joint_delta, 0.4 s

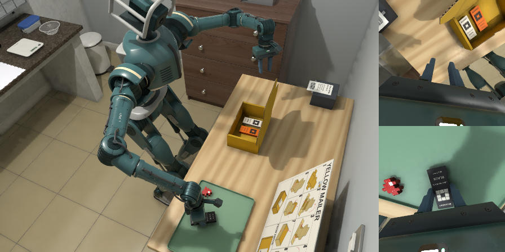R joints 97 70 -123 81 101 -57 -25, 466 -481 20, 12 7 -99, 52 -85 0, 39. L joints 77 51 -62 101 86 -100 -2, 486 240 210, 11 -13 -98, -75 -66 0, 33. Torso joints 377. Base. Camera 727 -926 1153, -34 57 -75, 90 43 -8

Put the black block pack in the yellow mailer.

R560520527565466423574494 L500500500500500500500500 B500500500
